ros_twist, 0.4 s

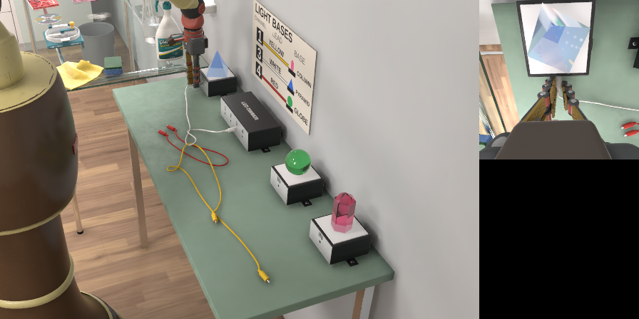R 509 621 43, 0 1 -100, 31 -95 -1, 11. Base. Camera 504 -1249 1026, 7 81 -58, 100 -8 1

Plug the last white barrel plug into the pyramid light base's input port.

twist: {linear: {x: 0.025, y: 0.007, z: 0.001}, angular: {x: 0.00, y: 0.00, z: 0.00}}
gripper: {position: 0.000}
cmd_vel: {linear: {x: 0.000, y: 0.000}, angular: {z: 0.000}}
